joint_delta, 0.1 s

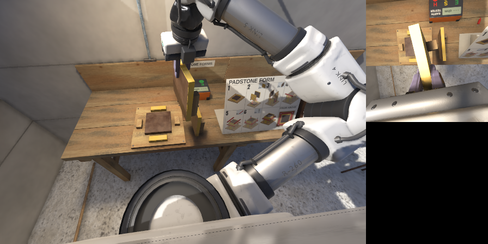R joints 73 107 -54 117 -66 100 43, 628 -47 402, 24 6 -97, 18 -98 -2, 18. Torso joints 665. Base. Camera 243 -9 648, 60 -7 -80, -11 -99 0

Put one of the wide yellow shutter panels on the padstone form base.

R423479452455466479374482 B500500500
